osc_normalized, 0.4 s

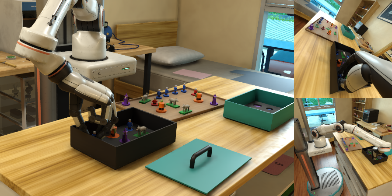R 587 -425 896, 2 4 -100, 48 88 4, 14, tips 21 49 176, 34 86 178, 9 84 178, -14 59 86, -30 56 79. Base. Camera 1317 -1050 1314, -62 72 -31, 74 67 6

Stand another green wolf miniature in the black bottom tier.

[-0.002, 0.012, 0.113, 0.000, 0.000, 0.000, 0.81, 0.000, 0.000, 0.000, 0.002, -0.006, -0.001, 0.000, 0.000, 0.000, 0.001, -0.002, 0.027, 0.002, 0.000, 0.015, 0.000, 0.000, 0.000]
